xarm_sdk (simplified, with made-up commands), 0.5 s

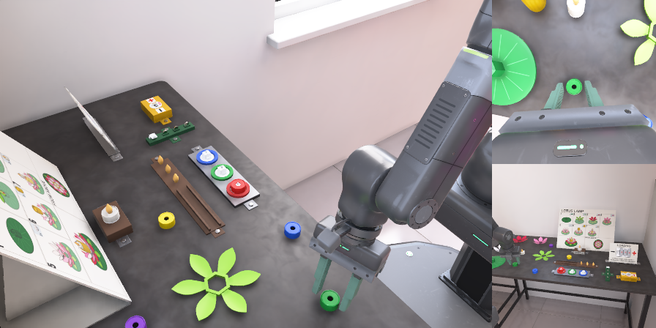R 506 10 25, 30 11 -95, 33 -94 0, 41. Camera 847 291 668, -40 -64 -65, -85 53 0
arm.set_servo_cartesian([505.9, 10.1, 24.7, -179.8, -18.8, 19.2])
arm.set_gripper_position(320)

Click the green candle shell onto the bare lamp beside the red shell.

arm.set_servo_cartesian([508.5, 10.5, 17.6, -180.2, -19.0, 19.4])
arm.set_gripper_position(142)
